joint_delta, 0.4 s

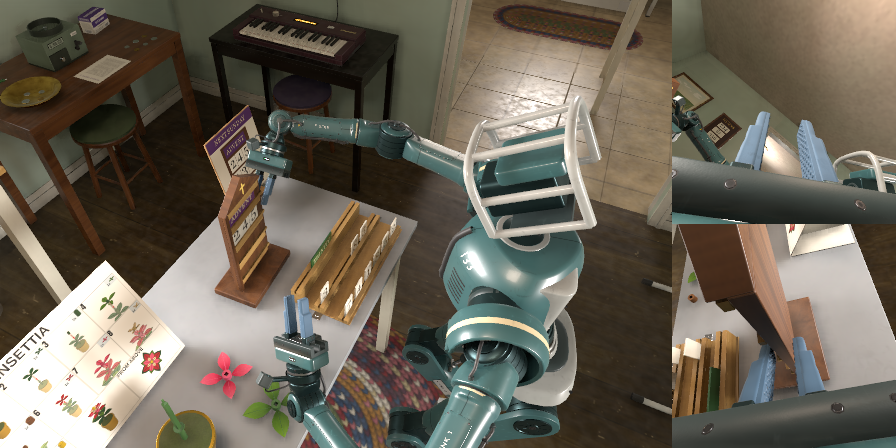R joints 93 23 -83 37 -53 80 -69, 657 -133 979, 10 70 -70, 99 -14 0, 20. L joints 57 71 -80 111 -125 -71 77, 431 222 1086, 24 -58 78, -82 30 48, 30. Torso joints 299. Base. Camera 212 730 1893, 18 -66 -73, -97 -26 0

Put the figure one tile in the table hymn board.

R542605425695469478589500 L502501501502501502501500 T498
